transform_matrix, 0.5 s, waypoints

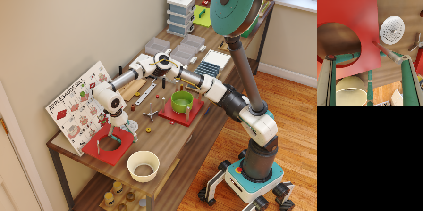R 704 -288 835, -23 3 -97, -96 15 23, 61, tips 0 -38 197, 33 18 199, -31 18 198. Base. Camera 1173 737 2119, -39 -61 -69, -85 53 0
matrix: -0.152 -0.962 -0.227 0.704 -0.988 0.148 0.034 -0.288 0.001 0.229 -0.973 0.835; gripper: 0.061; thumb: 0.000 -0.038 0.197; index: 0.033 0.018 0.199; middle: -0.031 0.018 0.198
base: 0.000 0.000 0.000

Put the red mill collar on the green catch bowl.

matrix: -0.153 -0.964 -0.218 0.669 -0.988 0.148 0.037 -0.289 -0.003 0.221 -0.975 0.865; gripper: 0.046; thumb: 0.000 0.007 0.183; index: -0.022 -0.017 0.172; middle: 0.021 -0.015 0.174
base: 0.000 0.000 0.001
